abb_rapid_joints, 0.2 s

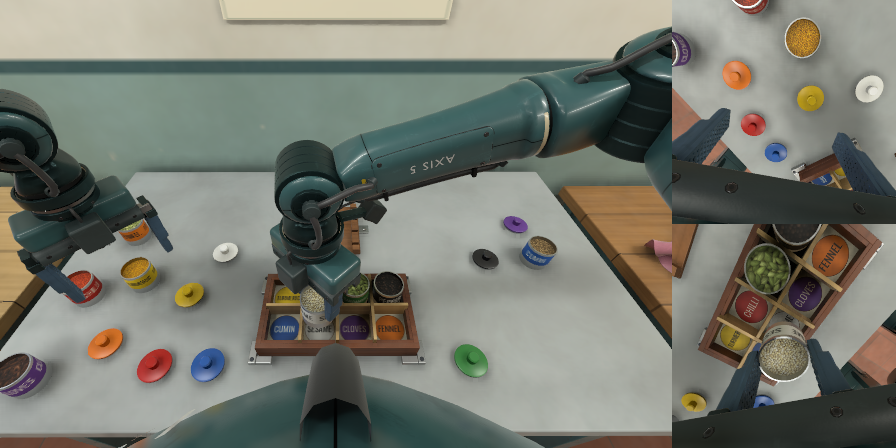R joints 100 10 -104 110 -85 75 -38, 337 26 113, 0 0 -100, -71 -71 0, 49. L joints 101 73 -100 123 -87 89 -85, 367 301 149, 0 0 -100, 70 -71 0, 110. Torso joints 420. Base. Head 0 46. Camera 110 0 499, 70 0 -72, 0 -100 0
T_ROB_R: MoveAbsJ [100.0,10.3,-103.7,109.6,-84.6,75.4,-37.8], vmax, fine, tool0;
T_ROB_R: g_MoveTo 49.1;
T_ROB_L: MoveAbsJ [100.9,72.7,-99.9,123.2,-86.9,88.6,-85.1], vmax, fine, tool0;
T_ROB_L: g_MoveTo 110.0;
Set_torso [420.3];
Set_base [0.0,0.0,0.0];
Set_head [-0.1,45.9];

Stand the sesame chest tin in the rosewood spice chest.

T_ROB_R: MoveAbsJ [97.5,9.7,-106.1,109.0,-87.7,73.6,-37.2], vmax, fine, tool0;
T_ROB_R: g_MoveTo 39.2;
